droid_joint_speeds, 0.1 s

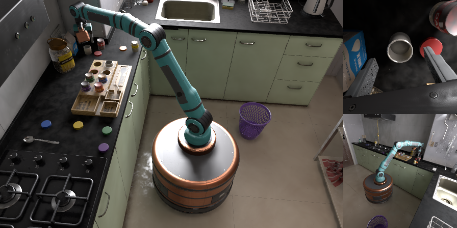R joints -67 30 64 0 86 -132, 406 821 910, 0 0 -100, 33 -95 0, 74. Base. Camera -1121 21 1953, 68 9 -73, 15 -99 2

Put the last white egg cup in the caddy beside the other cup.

[0.00, 0.00, 0.21, 0.00, -0.21, 0.00, 0.33, 0.000, 0.000, 0.00]
